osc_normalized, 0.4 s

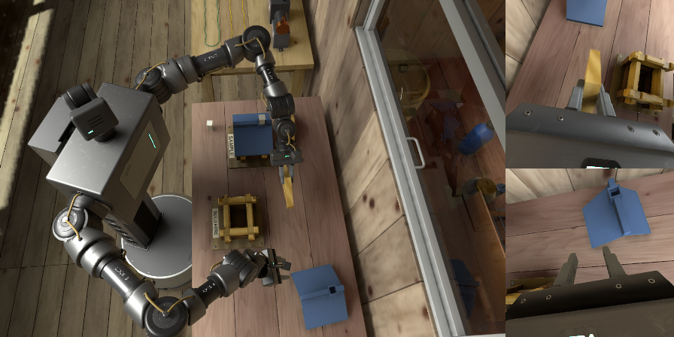R 657 -146 161, 51 27 -82, 46 -89 -1, 47. L 585 173 174, 27 -57 -78, -91 -42 0, 22. Base. Camera 617 -417 1428, -12 43 -90, 96 29 1

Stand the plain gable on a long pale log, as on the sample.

[0.514, -0.198, -0.067, 0.000, -0.010, 0.061, 0.15, -0.333, -0.455, 0.054, 0.013, -0.006, -0.043, 1.00, 0.000, 0.000, 0.000]
